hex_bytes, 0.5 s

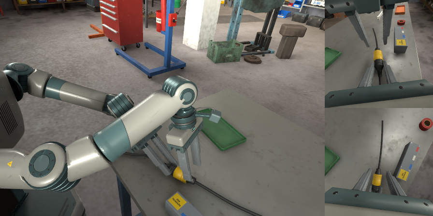R 112 525 423, 23 97 -13, -53 1 -85, 55. L 49 573 466, 65 64 -41, -54 0 -84, 33. Camera 599, 2 58 81, 100 -4 0

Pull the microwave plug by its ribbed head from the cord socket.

8018148097FB7FC7F591A7FC806807800800800D22
